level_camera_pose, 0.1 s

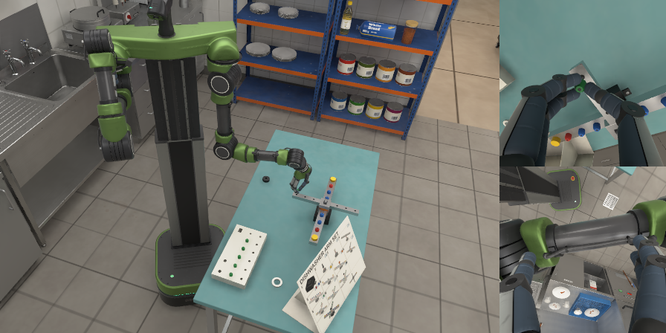R -469 792 1252, 0 100 0, 16 0 -99, 126, tips 0 -75 146, 12 74 147, -12 74 147. L 289 1446 1411, -9 100 -5, 86 10 50, 3, tips 0 10 144, 12 -10 146, -12 -10 146. Base. Camera 2451, 2 68 74, 100 -3 0
R383698563500600500516500401126t500500500i500500500m500500500 L572862603491600495586510550003t500500500i500500500m500500500 B500500500

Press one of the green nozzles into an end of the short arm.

L572862603490599495586511550000t500484492i500513494m500515494
